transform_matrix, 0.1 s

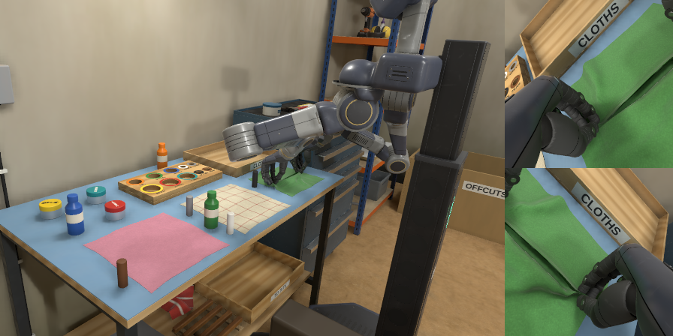R 393 -143 15, 0 0 -100, 98 21 0, 0, tips 16 39 123, 21 54 125, 5 53 125, -12 48 121, -28 50 110. L 396 39 16, 0 0 -100, -98 21 0, 0, tips 17 -47 121, 22 -57 126, 4 -54 124, -12 -50 122, -28 -52 110. Base. Camera -238 1110 501, 54 -78 -33, -81 -59 7
right matrix: -0.205 0.979 0.003 0.393 0.979 0.205 0.004 -0.143 0.004 0.004 -1.000 0.015; gripper: 0.000; thumb: 0.016 0.039 0.123; index: 0.021 0.054 0.125; middle: 0.005 0.053 0.125; ring: -0.012 0.048 0.121; little: -0.028 0.050 0.110
left matrix: -0.206 -0.979 0.003 0.396 -0.979 0.206 -0.005 0.039 0.004 -0.004 -1.000 0.016; gripper: 0.000; thumb: 0.017 -0.047 0.121; index: 0.022 -0.057 0.126; middle: 0.004 -0.054 0.124; ring: -0.012 -0.050 0.122; little: -0.028 -0.052 0.110
base: 0.000 0.000 0.000

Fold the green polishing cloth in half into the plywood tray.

right matrix: -0.206 0.979 -0.003 0.393 0.979 0.206 0.001 -0.143 0.002 -0.002 -1.000 0.017; thumb: 0.020 0.074 0.104; index: 0.019 0.033 0.115; middle: 0.005 0.042 0.120; little: -0.027 0.049 0.110
left matrix: -0.204 -0.979 0.000 0.396 -0.979 0.204 -0.001 0.041 0.001 -0.001 -1.000 0.018; thumb: 0.020 -0.073 0.105; index: 0.019 -0.035 0.115; middle: 0.005 -0.044 0.120; ring: -0.012 -0.049 0.122
